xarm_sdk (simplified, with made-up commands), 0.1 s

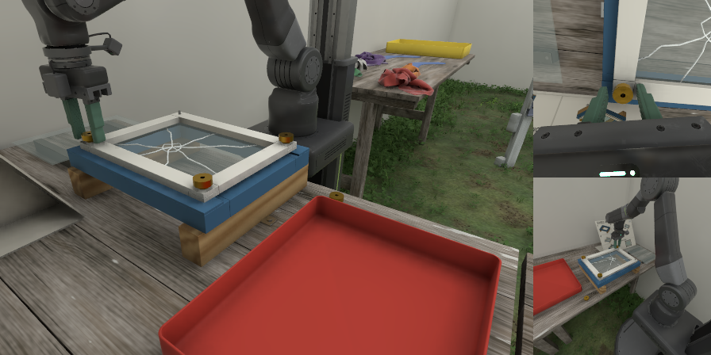R 611 -111 117, 0 1 -100, -17 98 1, 40. Base. Camera 905 496 336, -73 -51 -46, -58 82 1
arm.set_servo_cartesian([610.7, -110.7, 117.4, 179.7, 0.1, -170.0])
arm.set_gripper_position(309)
base.move(0.0, 0.0, 0.0)

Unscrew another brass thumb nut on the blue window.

arm.set_servo_cartesian([610.8, -110.3, 117.1, 179.8, 0.2, -169.8])
arm.set_gripper_position(0)
base.move(0.0, 0.1, 0.0)
